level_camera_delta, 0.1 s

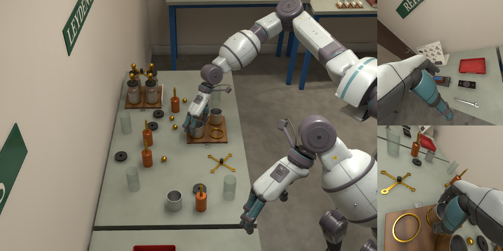R 29 1177 1366, -1 100 1, -66 0 -75, 64, tips 21 15 153, 30 100 154, 5 100 154. L 193 842 637, 0 100 0, 79 0 62, 119, tips 22 14 152, 30 -130 154, 6 -130 154. Base. Camera 1243, -1 65 76, 100 1 0

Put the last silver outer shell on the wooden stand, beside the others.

R499475498500500500503t500499500i500502500m500501501 L500500500 B500500500
